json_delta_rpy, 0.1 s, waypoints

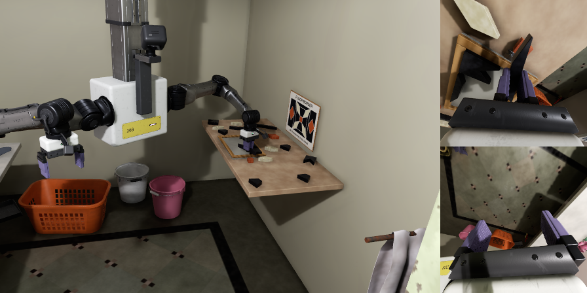R 378 -492 1131, 0 0 -100, 0 -100 0, 94. L 288 543 891, 0 0 -100, -13 -99 0, 17. Base. Camera 1373 -891 1636, -62 69 -39, 73 69 6

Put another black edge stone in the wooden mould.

{"right": {"position": {"x": 0.0, "y": 0.0, "z": -0.7}}, "left": {"position": {"x": -52.7, "y": 12.2, "z": -1.0}, "rotation": {"roll": 0.0, "pitch": 0.0, "yaw": -8.0}, "grip": 0.08}, "base": {"forward": 0.0, "left": -0.3, "turn_left": 0.0}}
